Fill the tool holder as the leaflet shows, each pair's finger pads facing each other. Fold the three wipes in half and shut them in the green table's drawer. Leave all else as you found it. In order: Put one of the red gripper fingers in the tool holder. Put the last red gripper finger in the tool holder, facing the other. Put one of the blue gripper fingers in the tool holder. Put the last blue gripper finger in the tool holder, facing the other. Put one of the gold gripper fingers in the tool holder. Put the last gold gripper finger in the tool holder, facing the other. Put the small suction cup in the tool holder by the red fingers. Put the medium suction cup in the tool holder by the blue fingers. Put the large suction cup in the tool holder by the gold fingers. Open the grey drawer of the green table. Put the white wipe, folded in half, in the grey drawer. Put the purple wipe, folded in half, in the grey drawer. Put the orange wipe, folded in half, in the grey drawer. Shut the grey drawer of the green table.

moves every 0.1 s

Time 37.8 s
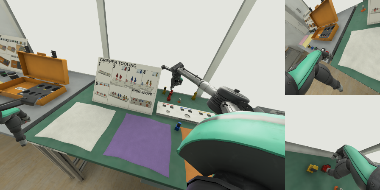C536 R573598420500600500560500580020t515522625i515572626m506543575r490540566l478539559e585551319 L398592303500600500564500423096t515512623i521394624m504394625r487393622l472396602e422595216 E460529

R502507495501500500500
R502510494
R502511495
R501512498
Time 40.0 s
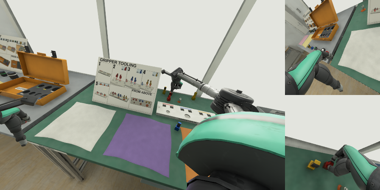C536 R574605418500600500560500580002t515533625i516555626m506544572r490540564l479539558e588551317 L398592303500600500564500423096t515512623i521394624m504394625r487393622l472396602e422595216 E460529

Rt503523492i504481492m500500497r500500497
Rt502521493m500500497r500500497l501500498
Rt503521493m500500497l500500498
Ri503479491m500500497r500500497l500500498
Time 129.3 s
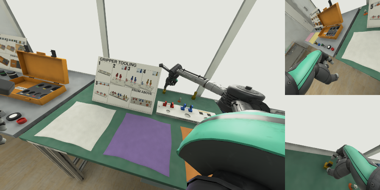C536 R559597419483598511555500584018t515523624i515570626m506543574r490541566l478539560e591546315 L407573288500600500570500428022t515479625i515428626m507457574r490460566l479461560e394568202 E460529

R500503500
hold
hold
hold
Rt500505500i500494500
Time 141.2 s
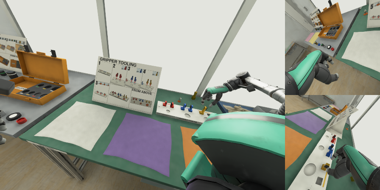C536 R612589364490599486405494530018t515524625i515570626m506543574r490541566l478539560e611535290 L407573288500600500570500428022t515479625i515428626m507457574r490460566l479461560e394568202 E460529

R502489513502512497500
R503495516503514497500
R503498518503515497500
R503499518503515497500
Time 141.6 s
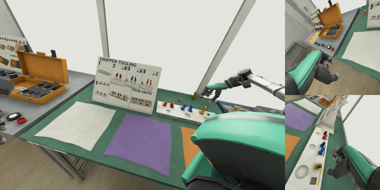C536 R613587371492599491413497549018t515523625i515570626m506543574r490541566l478539560e612534289 L407573288500600500570500428022t515479625i515428626m507457574r490460566l479461560e394568202 E460529

R503499517503516496500
R503498517503516496500
R503498517503515496500
R503498517503515496500
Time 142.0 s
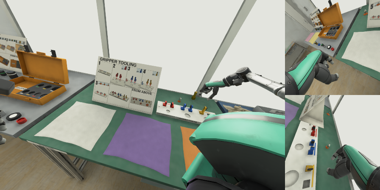C536 R614586378495600495425500566018t515523625i515570626m506543574r490541566l478539560e612533287 L407573288500600500570500428022t515479625i515428626m507457574r490460566l479461560e394568202 E460529

R502498518503515497500
R502499518503515497500
R502500519503515497500
R503501519502516498500
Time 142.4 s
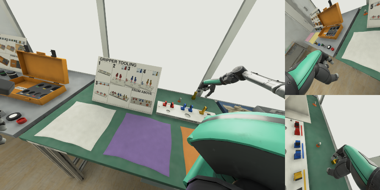C536 R615586387499600500444500583018t515523625i515570626m506543574r490541566l478539560e612531288 L407573288500600500570500428022t515479625i515428626m507457574r490460566l479461560e394568202 E460529

R504503520501516499500
R504503521501516499500
R503503521501516499500
R503503521500516500500
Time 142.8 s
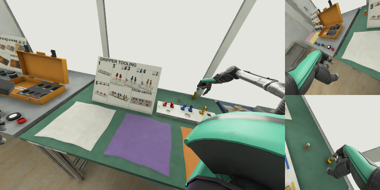C536 R617588394500600500463500593018t515523625i515570626m506543574r490541566l478539560e610531292 L407573288500600500570500428022t515479625i515428626m507457574r490460566l479461560e394568202 E460529

R503503521500516500500
R504503521501516499500
R504503521501515499500
R503503520501515500500
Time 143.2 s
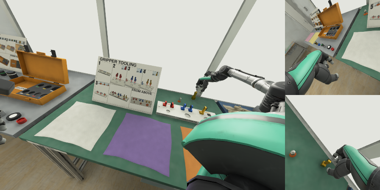C536 R618589405499600500489500599018t515523625i515570626m506543574r490541566l478539560e606533299 L407573288500600500570500428022t515479625i515428626m507457574r490460566l479461560e394568202 E460529

R502502517501513499500
R502501512500509499500
R501500506
hold
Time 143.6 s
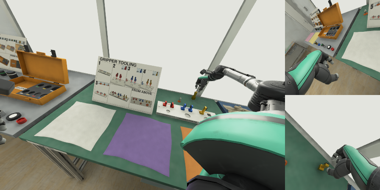C536 R619590409500600499500501600018t515523625i515570626m506543574r490541566l478539560e603535303 L407573288500600500570500428022t515479625i515428626m507457574r490460566l479461560e394568202 E460529

R500500500
hold
R500500500500501500500
R500502500
R500505499501499500500
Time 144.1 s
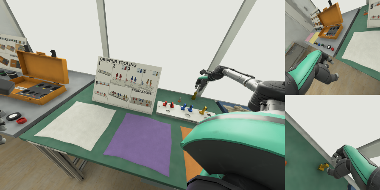C536 R619591409500600500500500600018t515523625i515570626m506543574r490541566l478539560e603535304 L407573288500600500570500428022t515479625i515428626m507457574r490460566l479461560e394568202 E460529

R500509499
R501511499
R500512499
R500511500
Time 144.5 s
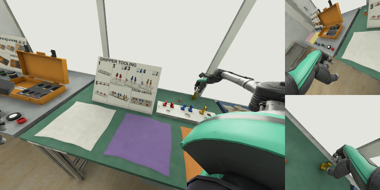C536 R619595409500600500499500600018t515523625i515570626m506543574r490541566l478539560e603535303 L407573288500600500570500428022t515479625i515428626m507457574r490460566l479461560e394568202 E460529

R500510500
R500507500
R500503499
R500501499
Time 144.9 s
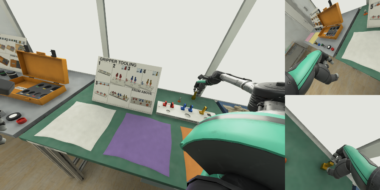C536 R619598409500600500499500600018t515523625i515570626m506543574r490541566l478539560e602536304 L407573288500600500570500428022t515479625i515428626m507457574r490460566l479461560e394568202 E460529

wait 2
Rt500506500i500494500
hold
Rt500506500i500493500
Rt500505500i500493500
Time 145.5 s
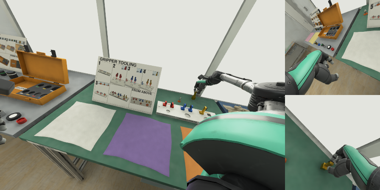C536 R619598409500600500499500600010t515529625i515564626m506543574r490541566l478539560e603536304 L407573288500600500570500428022t515479625i515428626m507457574r490460566l479461560e394568202 E460529

Rt500505500i501493500
Rt500505500i501493500
Rt500505500i501493500
Rt501503499i501495499
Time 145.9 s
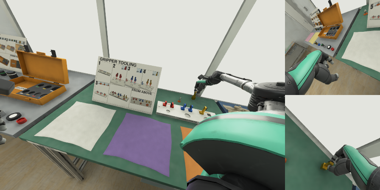C536 R619598409500600501499499600003t515533625i516558627m506543574r490541566l478539560e603536304 L407573288500600500570500428022t515479625i515428626m507457574r490460566l479461560e394568202 E460529

Rt501510497i502489496m500500498r500500498l500500498
Rt502516494i503484492m500500497r500500497l501500497
Rt502518493i503483492m500500497
Rt502519494i503482493m500500497r500500497l501501497
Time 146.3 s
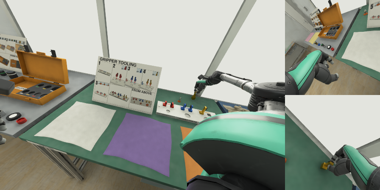C536 R619598409500600500499500600001t515534624i517556626m506543572r490541564l479539557e602536304 L407573288500600500570500428022t515479625i515428626m507457574r490460566l479461560e394568202 E460529

Rm500500497r500500497
Rm500500497l500500498
Rt502517494i501481492m500500497r500500497l500500498
hold
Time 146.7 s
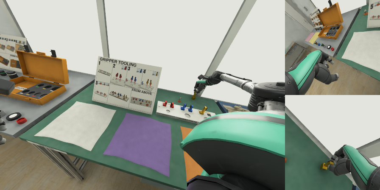C536 R619598409500600500499500600000t515535624i518557626m506543568r490540560l479540554e603536304 L407573288500600500570500428022t515479625i515428626m507457574r490460566l479461560e394568202 E460529

Rt503517494m500500497r500501497l500501498
R500495500
R500487500
R501482496500497500500m500501498r500501498l500501498
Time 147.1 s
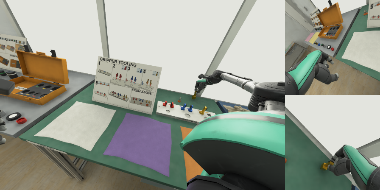C536 R619597409500600500499500600001t515534624i516557626m506544565r490541558l478541553e603535304 L407573288500600500570500428022t515479625i515428626m507457574r490460566l479461560e394568202 E460529

R504481491500493500500
R506483486499490500500
R507486484499488500500
R507489482500487500500
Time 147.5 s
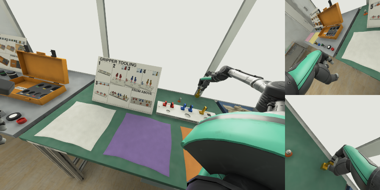C536 R621589404500600500486500599001t515534624i516557626m506545563r490542556l478542551e605533300 L407573288500600500570500428022t515479625i515428626m507457574r490460566l479461560e394568202 E460529

R507490482500487500500
R506491482499488500500
R505495482499488501500
R504498483499487501500r499501499
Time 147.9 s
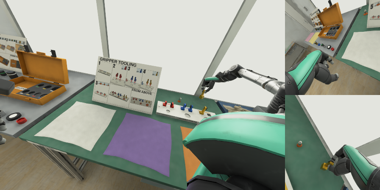C536 R624586396500600500467500595001t515534624i516557626m506545563r490542556l478542551e608532295 L407573288500600500570500428022t515479625i515428626m507457574r490460566l479461560e394568202 E460529

R503499483500487500500
R502498483500487500500
R502499483499487500500
R502499483499487501500
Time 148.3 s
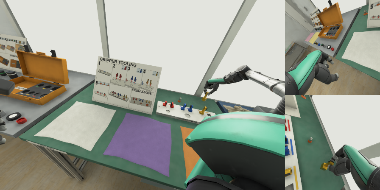C536 R625585389501600500449500586001t515534624i516557626m506545563r490543556l478542551e610532292 L407573288500600500570500428022t515479625i515428626m507457574r490460566l479461560e394568202 E460529

R503499483499487501500
R503499483499487500500
R502498483500487500500
R502498483500487500500
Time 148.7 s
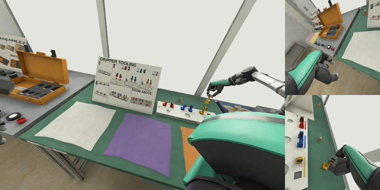C536 R626585382500600501434500575001t515534624i516557626m506545563r490543556l478542551e611532290 L407573288500600500570500428022t515479625i515428626m507457574r490460566l479461560e394568202 E460529

R503499483499487500500
R502499483499487501500
R502499483499488501500
R502499483500488500500
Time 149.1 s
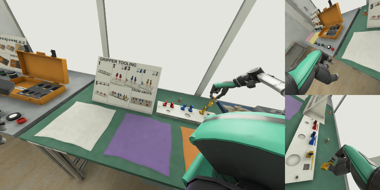C536 R627585374500600500421500561001t515534624i516557626m506545563r490543556l478542551e612533288 L407573288500600500570500428022t515479625i515428626m507457574r490460566l479461560e394568202 E460529

R501500483500487500500
R499502482500487501500
R496504482501487501500
R494505483502487501500
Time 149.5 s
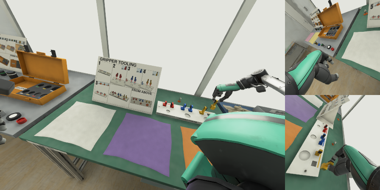C536 R627586367500600502410499544001t515534624i516557626m506545563r490543556l478542551e613533285 L407573288500600500570500428022t515479625i515428626m507457574r490460566l479461560e394568202 E460529

R494506482502488501500
R493507484502490502500
R493509486501494501500
R495507491
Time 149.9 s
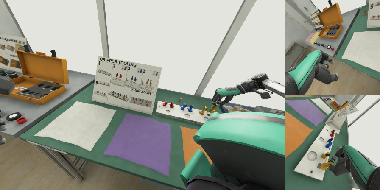C536 R624589360498600505405496531001t515534624i516557626m506545563r490543556l478542551e615534279 L407573288500600500570500428022t515479625i515428626m507457574r490460566l479461560e394568202 E460529

R497503496
hold
R500500500
hold
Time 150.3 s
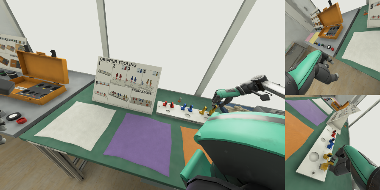C536 R623590359498600505405496531001t515534624i516557626m506545563r490543556l478542551e616534278 L407573288500600500570500428022t515479625i515428626m507457574r490460566l479461560e394568202 E460529

R499500500499499500500
R498502501498497500500
R497504502498496499500
R497506501498497499500
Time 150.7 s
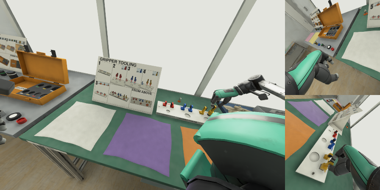C536 R622591360498600502404498527001t515534624i516557626m506545563r490543556l478542551e615534280 L407573288500600500570500428022t515479625i515428626m507457574r490460566l479461560e394568202 E460529

R499504500
R500501500
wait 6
R500500500
R500501500
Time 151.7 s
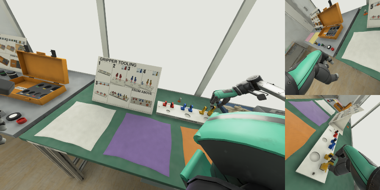C536 R622592360498600502404498526001t515534624i516557626m506545563r490543556l478542551e615535281 L407573288500600500570500428022t515479625i515428626m507457574r490460566l479461560e394568202 E460529

R499502500
R499503500
R500503500
R500503500
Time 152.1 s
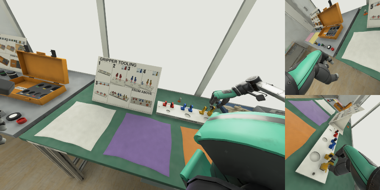C536 R622593360498600502404498526001t515534624i516556626m506545563r490543556l478542551e615535282 L407573288500600500570500428022t515479625i515428626m507457574r490460566l479461560e394568202 E460529

R500505500
R500506500
R501507500
R501508500
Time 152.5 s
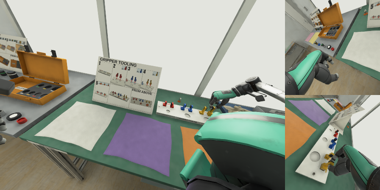C536 R622594360498600502404498526001t515534625i516556625m506545563r490543556l478542551e615535282 L407574288500600500570500428022t515479625i515428626m507457574r490460566l479461560e394568203 E460529

R500508500
R500506500
hold
Rt503518494i503485494
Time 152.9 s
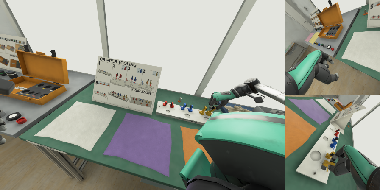C536 R622596360498600502404498526000t515535624i516554625m506545563r490543556l478542551e614536282 L407573288500600500570500428022t515479625i515428626m507457574r490460566l479461560e394568202 E460529

hold
hold
R500498500
R500496500
